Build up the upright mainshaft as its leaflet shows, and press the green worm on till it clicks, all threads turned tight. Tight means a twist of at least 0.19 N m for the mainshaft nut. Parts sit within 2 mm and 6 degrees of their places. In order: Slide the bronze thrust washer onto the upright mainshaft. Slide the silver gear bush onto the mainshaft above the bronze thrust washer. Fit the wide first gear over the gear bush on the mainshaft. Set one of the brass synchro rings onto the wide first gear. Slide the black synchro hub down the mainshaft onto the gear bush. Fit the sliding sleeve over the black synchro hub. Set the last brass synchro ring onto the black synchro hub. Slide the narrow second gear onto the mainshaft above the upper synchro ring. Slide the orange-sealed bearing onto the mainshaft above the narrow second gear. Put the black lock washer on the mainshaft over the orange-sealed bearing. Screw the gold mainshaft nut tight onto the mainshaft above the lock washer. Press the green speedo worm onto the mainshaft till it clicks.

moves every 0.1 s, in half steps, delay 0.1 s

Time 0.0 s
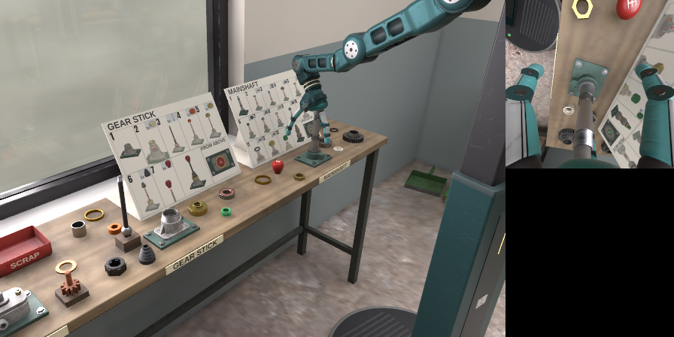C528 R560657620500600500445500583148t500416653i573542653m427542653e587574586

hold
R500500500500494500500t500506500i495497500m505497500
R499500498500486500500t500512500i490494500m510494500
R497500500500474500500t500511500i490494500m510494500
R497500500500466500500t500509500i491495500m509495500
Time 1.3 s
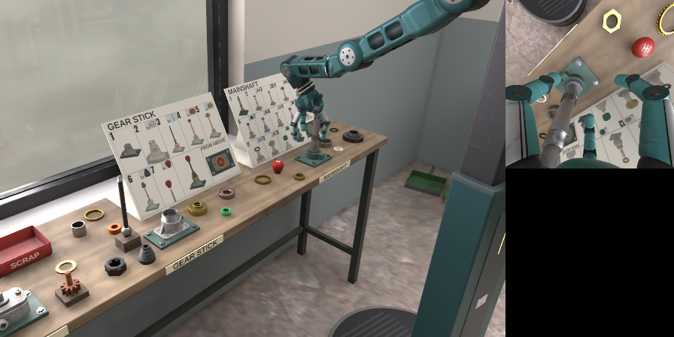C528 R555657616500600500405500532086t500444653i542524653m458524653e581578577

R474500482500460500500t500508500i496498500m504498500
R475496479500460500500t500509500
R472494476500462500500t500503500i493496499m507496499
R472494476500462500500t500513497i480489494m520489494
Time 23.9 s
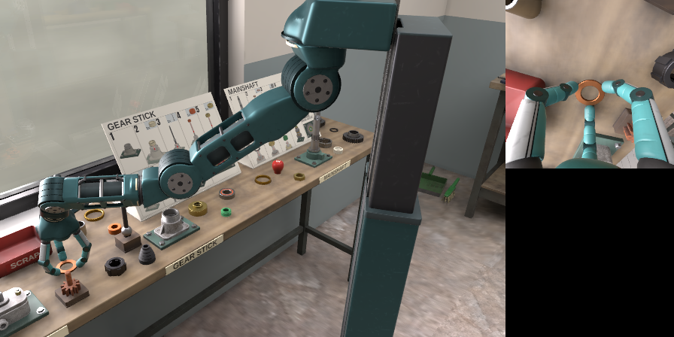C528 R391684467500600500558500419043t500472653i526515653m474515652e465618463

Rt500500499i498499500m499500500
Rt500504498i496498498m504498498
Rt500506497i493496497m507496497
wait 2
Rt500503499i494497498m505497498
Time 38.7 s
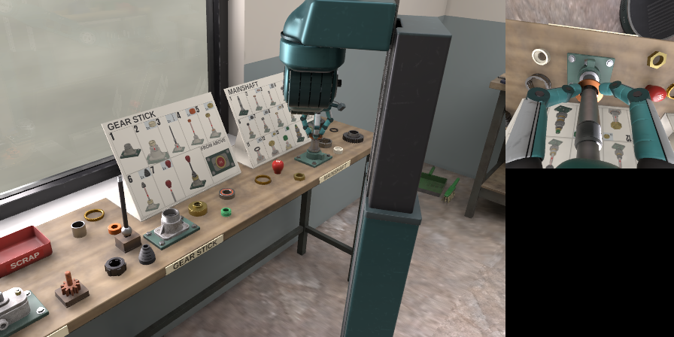C528 R565661626500600500408500461033t500476650i522513651m478513651e542604553

R502500499
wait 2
Rt500499500i497498498m503498498
R500498500498500501500t500491501i505503500m495503500
R500496500t500486502i511506501m489506501
R500494500t500487502i512507502m489507502
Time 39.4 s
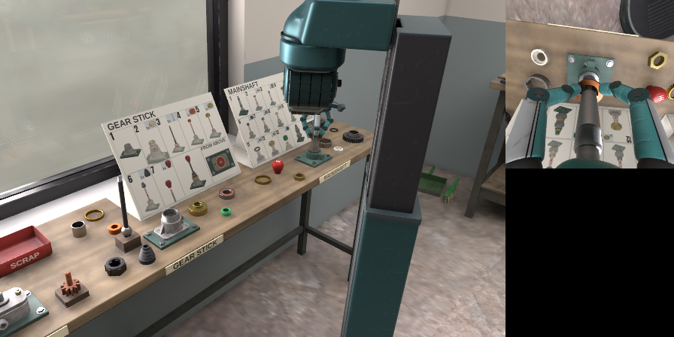C528 R565661626500600499408500461039t500471651i523513651m476514651e542603553

R500492500t500493501
R499486498
R500464500
R500442500
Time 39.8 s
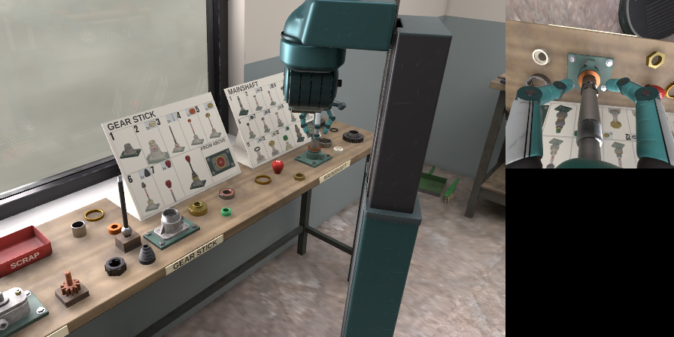C528 R565658625500600499408500461060t500461652i533519652m467519653e542603553

R500414500
R496398498
R492390496500498500500
R480396490500496500500
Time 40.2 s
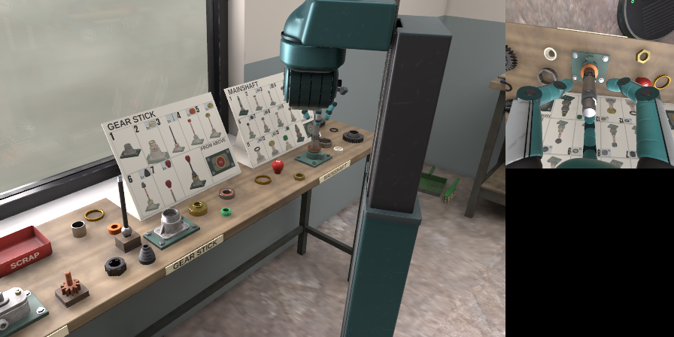C528 R565640626500600500408500461061t500461652i533519652m466519653e542598555

R452424471500488500500
R423456455498480501500
R407494444498472501500
R403516442497468500500
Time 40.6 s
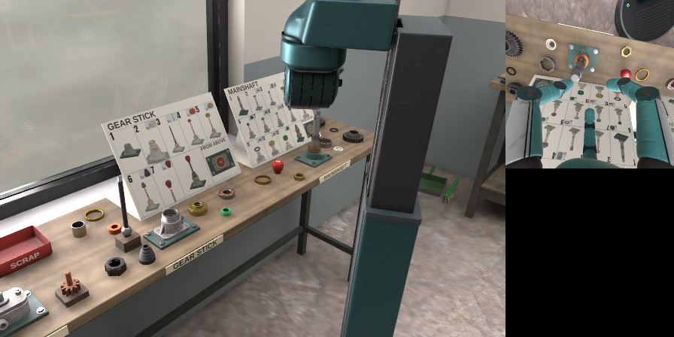C528 R554626619500600501413500451061t500461652i533519652m466519653e535605553

R405534441497466500500
R407540439498466501500
R408542438498464501500
R410540437498464501500
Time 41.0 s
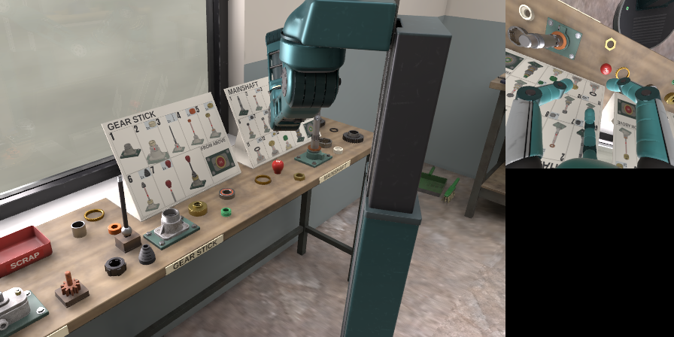C528 R534632607500600500427500432061t500461652i533519652m466519653e525619543

R411540436498464501500
R413540435498464501500
R415536433498464501500
R415534431500464500500
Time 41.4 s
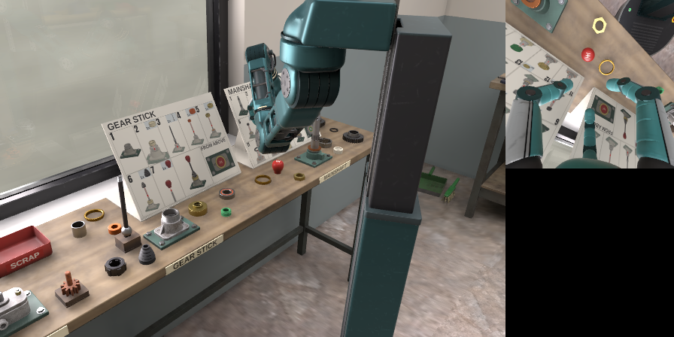C528 R515641594500600500448500415061t500461652i533519652m466519653e517631532

R415530428500464500500
R416528425498462501500
R416524422498462501500
R418520421498464501500
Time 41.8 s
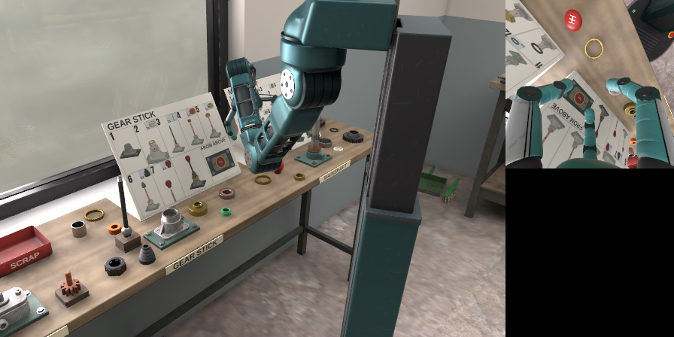C528 R497647579500600500472500404061t500461652i533519652m466519653e511638520

R420516420497464500500
R420512420497464500500
R420508417498464501500
R420506417498466501500
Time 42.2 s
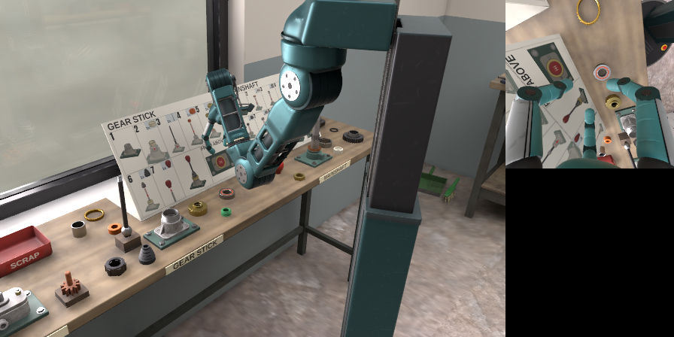C528 R480650562501600500498500400061t500461652i533519652m466519653e506642509

R420504417500468500500
R420502417500468500500
R420498417498470501500
R420496417498472501500
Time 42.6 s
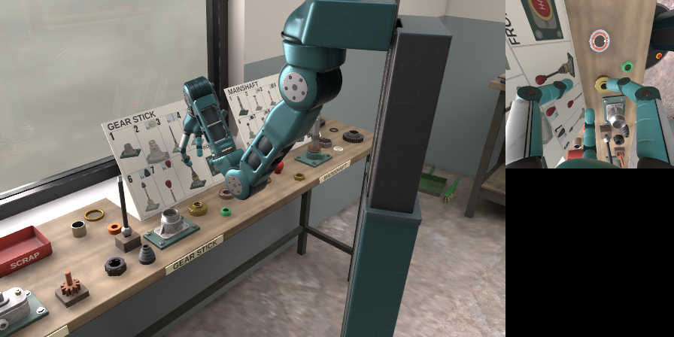C528 R463650545501600500522500402061t500461652i533519652m466519653e499643500

R418498418498474501500
R416500422498476501500
R413502425498480501500
R411504429500484503500
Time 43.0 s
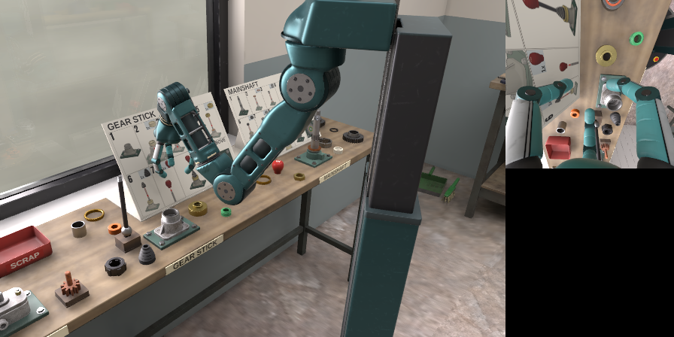C528 R445650528501600500540499408061t500461652i533519652m466519653e491641493

R409512433500488503500
R405518438498490501500
R401524446
R400530454
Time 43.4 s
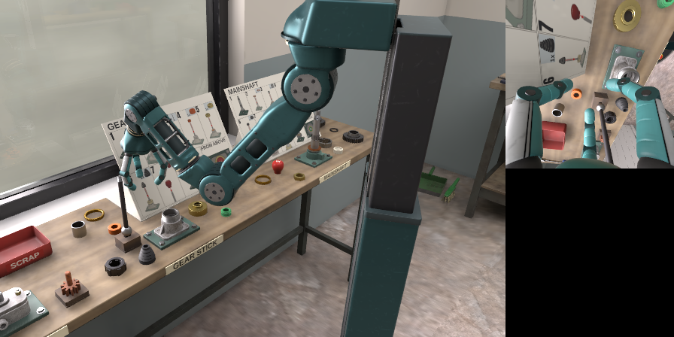C528 R426653514501600499547499412061t500461652i533519652m466519653e482636487

R400538461
R401544466501502502500
R403548472501506502500
R406548477501508504500
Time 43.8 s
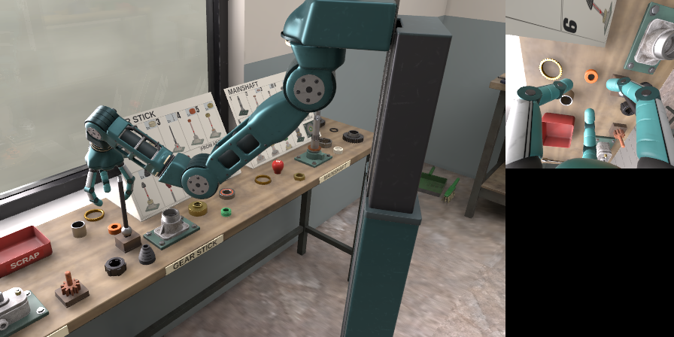C528 R405661506502600500547499412061t500461652i533519652m466519653e471626483

R421542483501506504500
R440534489500506503500
R466518495
hold
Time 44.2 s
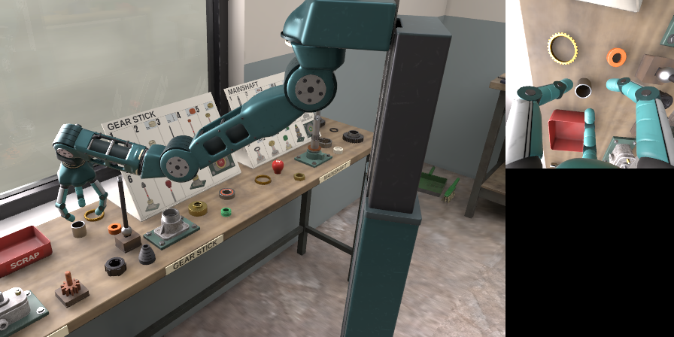C528 R390670503501600499543499410061t500461652i533519652m466519653e462614481

hold
hold
R501502502
hold
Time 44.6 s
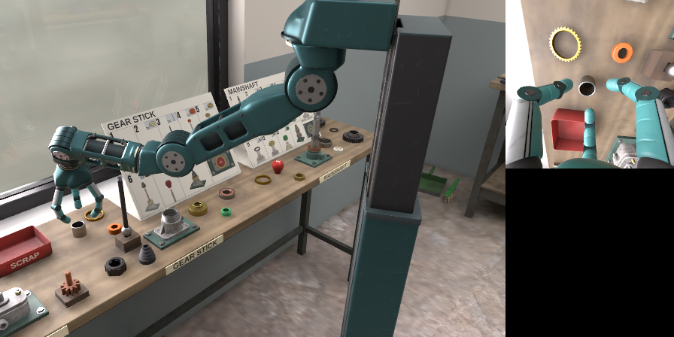C528 R389670503500600499542499409061t500461652i533519652m466519653e462614481

hold
hold
R496506498501492502500t500505500i496498500m505497500
R490516497503486500500
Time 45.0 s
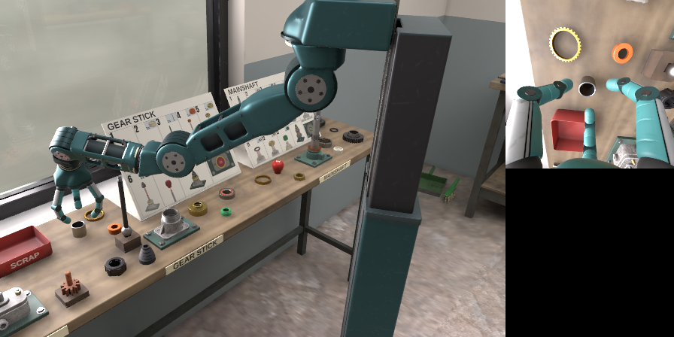C528 R389670503500600500544500410059t500462652i533519652m467519653e462615481

R489528495502484499500t500505500i496498500
R490534497500486500500t500505500i496498500m505497500
R496536498t500505500i496498500m505497500
R500530500t500505500i496498500m505497500
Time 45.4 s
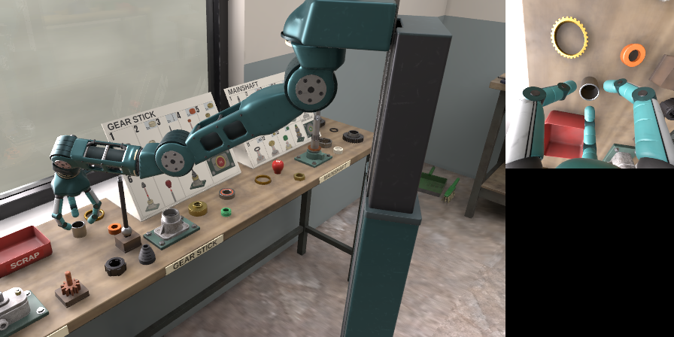C528 R387677502500600500552500415046t500469652i528516652m473515653e462614481

R500516500t500505500i496498500m505497500
Rt500505500i496498500m505497500
Rt500505500i496498500m505497500
Rt500505500i496498500m505497500
